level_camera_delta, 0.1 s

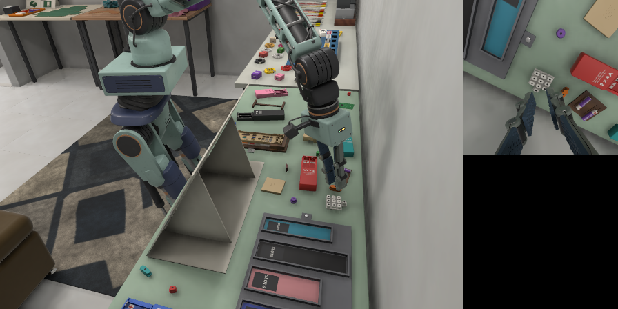R 218 508 625, 23 97 -5, -44 15 88, 22. Base. Camera 588, -3 56 83, 100 6 0

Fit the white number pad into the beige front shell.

R508501495508537494500
